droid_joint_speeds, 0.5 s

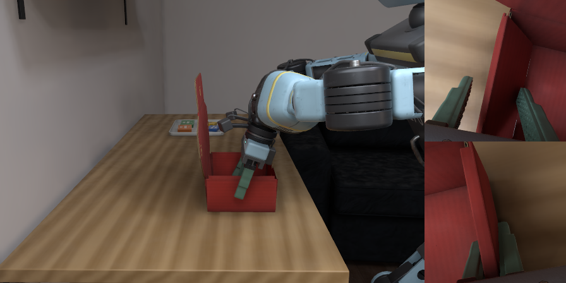R joints 111 33 -95 109 53 -78 82, 550 -119 24, 44 0 -90, -1 -100 0, 9. L joints 120 28 -100 104 68 -77 80, 547 96 55, 33 0 -95, 0 -100 0, 52. Torso joints 358. Base. Camera 571 1059 404, 4 -97 -24, -100 -4 -1

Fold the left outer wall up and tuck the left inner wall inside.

[0.00, 0.00, 0.00, 0.00, 0.00, 0.00, 0.00, 0.94, -0.01, 0.00, -0.01, 0.03, -0.07, 0.00, 0.04, 0.89, 0.000, 0.000, 0.000, 0.000]
